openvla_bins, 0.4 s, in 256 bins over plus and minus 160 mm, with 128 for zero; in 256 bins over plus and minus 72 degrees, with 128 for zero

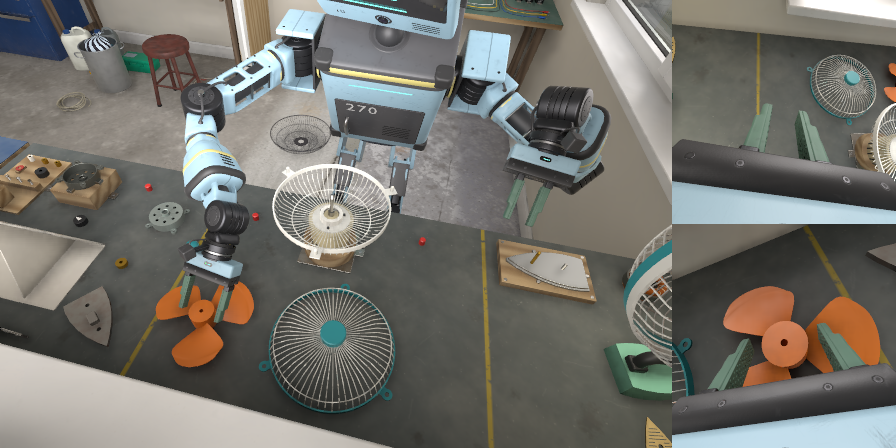R -292 185 812, -29 95 9, -93 -30 21, 78. L 340 -14 690, -33 94 11, -91 -35 25, 30. Base. Camera 797, 4 -65 -76

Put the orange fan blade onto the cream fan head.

128 129 129 128 128 128 182 128 128 128 128 128 128 69 128 128 128
